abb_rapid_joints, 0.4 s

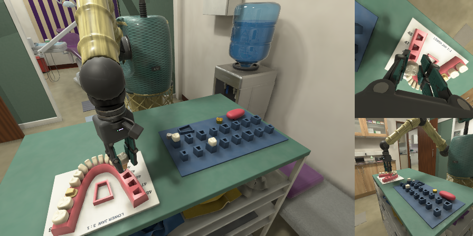R joints 134 6 -5 79 -1 -55 158, 874 -340 127, 0 0 -100, 25 -97 0, 29. Torso joints 604. Base. Camera 1250 -351 478, -76 36 -54, 44 90 -2
MoveAbsJ [134.3,6.4,-5.3,79.1,-1.0,-54.9,157.8], vmax, fine, tool0;
g_MoveTo 29.0;
Set_torso [603.5];
Set_base [0.0,0.0,0.0];

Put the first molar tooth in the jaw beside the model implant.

MoveAbsJ [132.2,6.3,-5.3,79.5,-0.5,-52.5,157.5], vmax, fine, tool0;
g_MoveTo 21.3;
Set_base [0.1,0.0,0.0];
